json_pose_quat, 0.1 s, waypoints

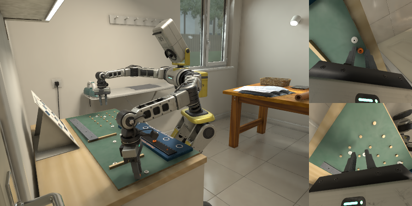R 570 -230 901, 0 0 -100, -99 16 0, 27. L 436 593 826, -12 4 -99, 32 95 0, 27. Base. Camera 503 1207 1245, -21 -94 -25, -97 23 -4
{"right": {"position": [0.570, -0.230, 0.901], "rotation": [0.002, -0.649, 0.761, 0.001], "gripper": 0.027}, "left": {"position": [0.436, 0.593, 0.826], "rotation": [0.062, -0.163, -0.985, -0.009], "gripper": 0.027}, "base": [0.000, 0.000, 0.000]}

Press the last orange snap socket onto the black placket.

{"right": {"position": [0.569, -0.230, 0.901]}, "left": {"position": [0.436, 0.592, 0.825], "rotation": [0.057, -0.163, -0.985, -0.008]}}
